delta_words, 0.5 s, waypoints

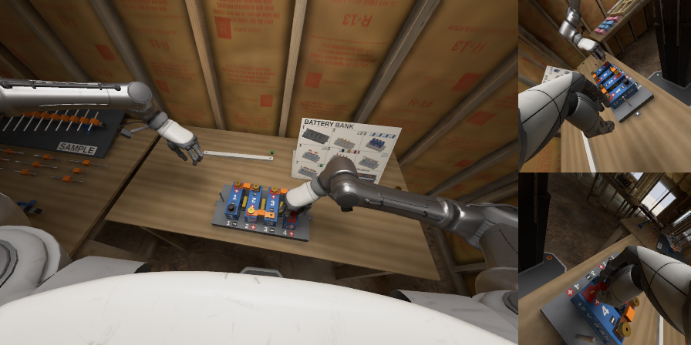R 125 602 237, 0 100 0, -98 0 -18, 14, tips 16 33 134, 26 63 136, 7 63 135, -11 47 61. L -255 498 404, 1 100 0, -96 1 29, 28, tips 15 -28 134, 26 -72 135, 7 -73 135, -11 -44 71. Base. Head 5 55. Camera 760, 0 82 57, 100 0 0

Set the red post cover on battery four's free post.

R right 1 down 5 tipaway 0 close 14t500513497i498492497m500495498r500500500 L right 0 open 1t500500499i500500500m499500500r500500499 B500500500 E501500
